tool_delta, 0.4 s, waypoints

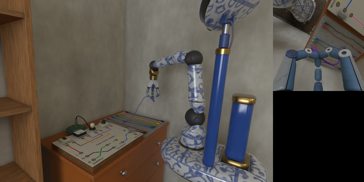R 131 273 1191, 0 100 3, -82 -2 57, 2, tips 0 -8 130, 9 4 131, -9 4 131. Base. Camera 1439, 1 18 98, 100 -4 0

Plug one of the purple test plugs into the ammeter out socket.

R500551429475499501498t500501500i493498496m507498496 B500500500
